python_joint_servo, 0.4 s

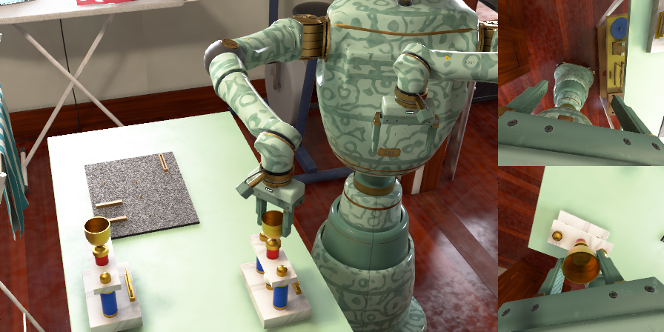R joints 109 41 -112 75 133 -97 94, 563 -301 213, 0 0 -100, -55 -83 0, 53. L joints 112 11 -92 108 139 -105 129, 349 -16 282, 0 0 -100, 0 -100 0, 110. Torso joints 372. Base. Camera 1662 -313 1139, -82 -3 -58, -5 100 1
right.servo_j([1.905, 0.712, -1.950, 1.312, 2.316, -1.690, 1.646])
right.gripper.move(0.053)
left.servo_j([1.955, 0.195, -1.599, 1.892, 2.424, -1.826, 2.259])
left.gripper.move(0.110)
torso.move(0.372)
base.move(0.000, 0.000, 0.000)

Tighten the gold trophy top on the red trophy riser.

right.servo_j([2.015, 0.665, -2.151, 1.305, 2.394, -1.561, 2.536])
right.gripper.move(0.045)
left.servo_j([1.950, 0.195, -1.600, 1.892, 2.420, -1.825, 2.259])
torso.move(0.374)
